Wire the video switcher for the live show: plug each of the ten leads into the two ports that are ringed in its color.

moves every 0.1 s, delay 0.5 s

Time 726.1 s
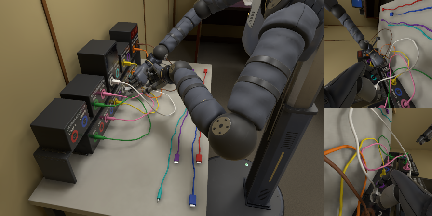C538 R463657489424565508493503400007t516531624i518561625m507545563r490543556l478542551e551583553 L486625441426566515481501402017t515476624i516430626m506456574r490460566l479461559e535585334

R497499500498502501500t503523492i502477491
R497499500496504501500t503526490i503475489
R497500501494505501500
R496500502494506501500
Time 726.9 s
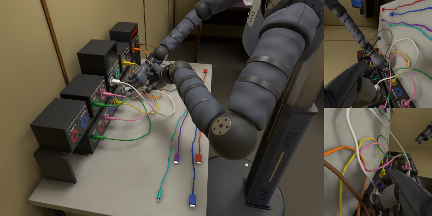C538 R463657489424565508490500400007t517531624i515561625m507545563r490543556l478542551e553585553 L486625441426566515481501402017t515476624i516430626m506456574r490460566l479461559e535585334

R494500504502499500500
R494500504499499501500
R494500504498500501500
R494500504499502501500
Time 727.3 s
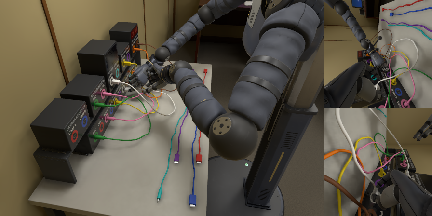C538 R463657488425565509485497401007t517531624i515561625m507545563r490543556l478542551e556589552 L486625441426566515481501402017t515476624i516430626m506456574r490460566l479461559e535585334

hold
hold
hold
R496500502502501500500t501525490
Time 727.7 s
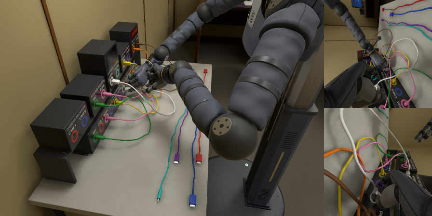C538 R463657489425565509488499401007t517531624i515561625m507545563r490543556l478542551e555587553 L486625441426566515481501402017t515476624i516430626m506456574r490460566l479461559e535585334

R497500502503501500500t500524491i504476490
R497501502503501500500
R498501502503501500500t500523492i501478491
R499501501503500499500t505522492
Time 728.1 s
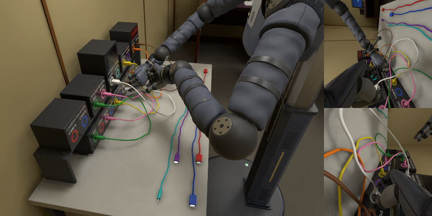C538 R463657489425565509487498401007t517531624i515561625m507545563r490543556l478542551e555588552 L486625441426566515481501402017t515476624i516430626m506456574r490460566l479461559e535585334

R498500500503499499500t508521493
R496500501501499500500t509522492i502480491
R496501501498499501500i503481492
R496500501t503523492
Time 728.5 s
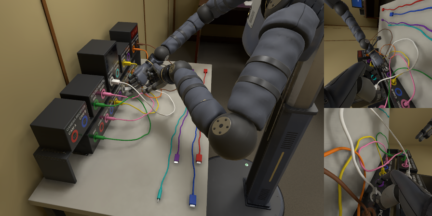C538 R462657489425565511486501401006t514532623i525560625m507545563r490543556l478542551e556588552 L486625441426566515481501402017t515476624i516430626m506456574r490460566l479461559e535585334

R497498502
hold
R497499502502500500500
R496500502
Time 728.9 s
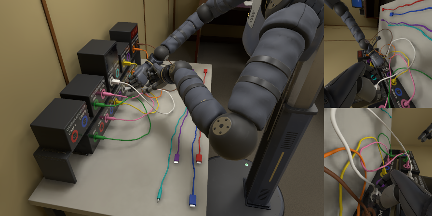C538 R463657489425565513487504401007t515530624i516560625m507545563r490543556l478542551e555588552 L486625441426566515481501402017t515476624i516430626m506456574r490460566l479461559e535585334

R496501502500500500500
Rt500522492
hold
hold
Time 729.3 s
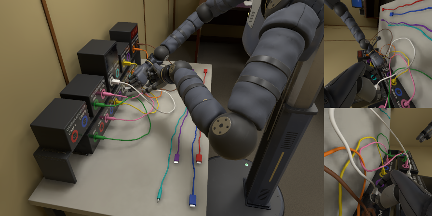C538 R463657489425565511488502401007t518531624i516561625m507545563r490543556l478542551e555587552 L486625441426566515481501402017t515476624i516430626m506456574r490460566l479461559e535585334

R496500501502501500500t500529488i505474488
R496500501505501499500t500531487i505472487
R497501500506501499500
R496501499506502499500
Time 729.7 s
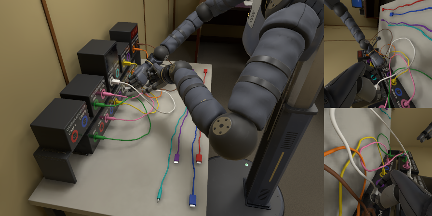C538 R462657489425565511488503401007t518531624i516561625m507545563r490543556l478542551e554586552 L486625441426566515481501402017t515476624i516430626m506456574r490460566l479461559e535585334

R496500499505502499500
R496499500504501500500
R497499501500499501500
R497499502496498501500
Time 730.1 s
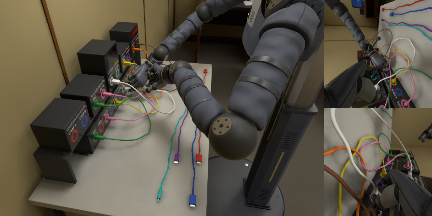C538 R462657489425565513488506401007t517531624i516561625m507545563r490543556l478542551e554587552 L486625441426566515481501402017t515476624i516430626m506456574r490460566l479461559e535585334

R497500503494497501500
R497501503494498501500
R496501501500500500500
R496501500506501499500
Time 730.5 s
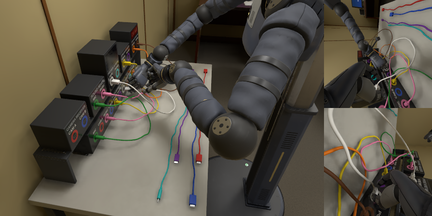C538 R462657489427565519486513402007t517531624i517561625m507545563r490543556l478542551e554588550 L486625441426566515481501402017t515476624i516430626m506456574r490460566l479461559e535585334

R496500500504501500500e501506496
R496499500499501501500
hold
hold
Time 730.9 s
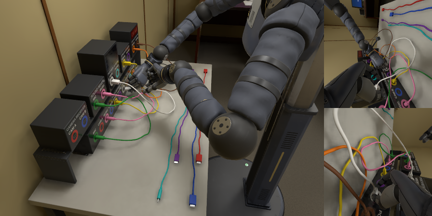C538 R462657489425565512489506401007t516531624i517561625m507545563r490543556l478542551e553586552 L486625441426566515481501402017t515476624i516430626m506456574r490460566l479461559e535585334

R496500501
hold
Rt502532486i504470486
R496500501499500500500t502533485i504470485
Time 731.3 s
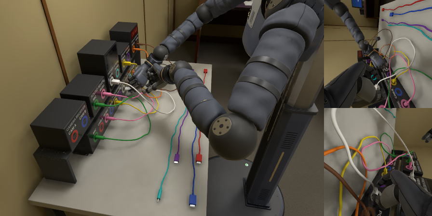C538 R462657489426565515488509401007t516531624i517561625m507545563r490543556l478542551e554588551 L486625441426566515481501402017t515476624i516430626m506456574r490460566l479461559e535585334

R495500501498500501500i505469485
R494500500497501501500
R494500500497502501500
hold
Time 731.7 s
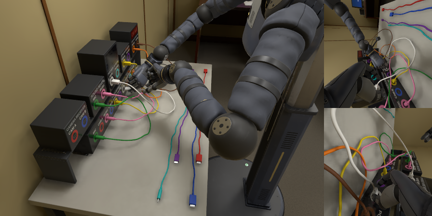C538 R462657489426565515487509401007t516531624i517561625m507545563r490543556l478542551e554588551 L486625441426566515481501402017t515476624i516430626m506456574r490460566l479461559e535585334

R494500503500498500500
R494500504500496500500
R494500505500497501500
R494500503500500501500
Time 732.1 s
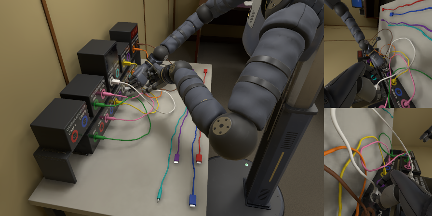C538 R462657489425565514487506401006t517532624i516561625m507545563r490543556l478542551e555588551 L486625441426566515481501402017t515476624i516430626m506456574r490460566l479461559e535585334

R493500501500502500500
R493500500500504500500
R493500500
R493500501
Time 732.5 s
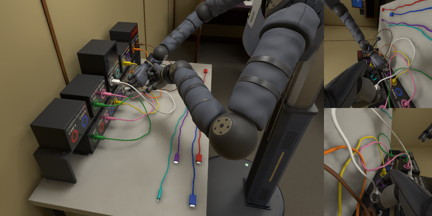C538 R462657489425566511489504401006t517532623i515561625m507545563r490543556l478542551e553586552 L486625441426566515481501402017t515476624i516430626m506456574r490460566l479461559e535585334

R493500503500499501500
Rt500532486i507468484
hold
hold
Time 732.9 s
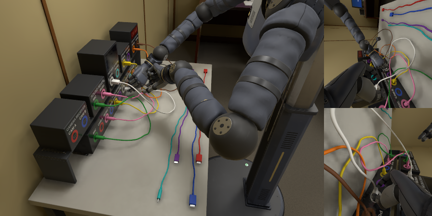C538 R462657489426566512487504401006t517532623i515561625m507545563r490543556l478542551e554587552 L486625441426566515481501402017t515476624i516430626m506456574r490460566l479461559e535585334

R495500502498500500500t498525490i505474489
R497500501496500500500t497519493i504480492
R497500501497500501500t496515495i503483494
R498501501t496513496i502486495
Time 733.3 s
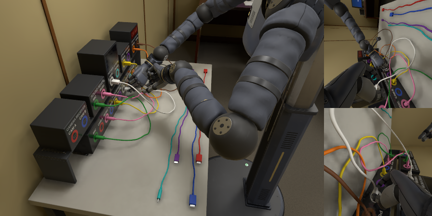C538 R462657489425565512488504401006t517532623i515561625m507545563r490543556l478542551e554587552 L486625441426566515481501402017t515476624i516430626m506456574r490460566l479461559e535585334

Rt497511497i501488496
Rt497510497i501490497
Rt498509498i501491498
Ri501492498
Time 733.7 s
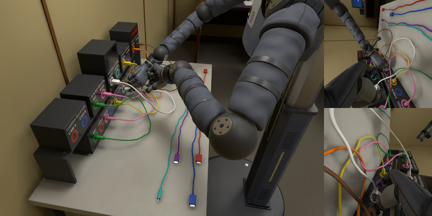C538 R462657489425566510488501401007t517532624i516561625m507545563r490543556l478542551e554587552 L486625441426566515481501402017t515476624i516430626m506456574r490460566l479461559e535585334

Rt498508498
Ri501492498
R497499500500499500500t498507498i501493498
R498500499498495500500
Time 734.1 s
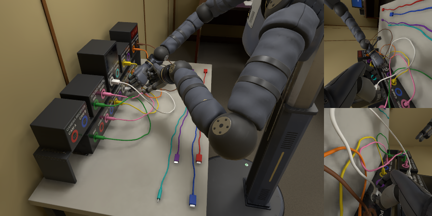C538 R462657489425565509488500401008t515530624i516561625m507545563r490543556l478542551e555587552 L486625441426566515481501402017t515476624i516430626m506456574r490460566l479461559e535585334

R499500500497491500500
R500500501498490500500m500500501
R500500502499490499500r500500501l500500501
R500499502500489499500
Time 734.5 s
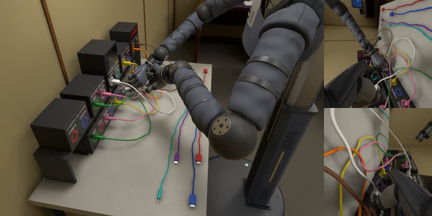C538 R462657489425565509488500401008t515530624i515562625m507545563r490543556l478542551e555587552 L486625441426566515481501402017t515476624i516430626m506456574r490460566l479461559e535585334

R500499503500488499500t501507498i501494498
R500500503500486499500
R500500504500484499500
R501500504500484499500
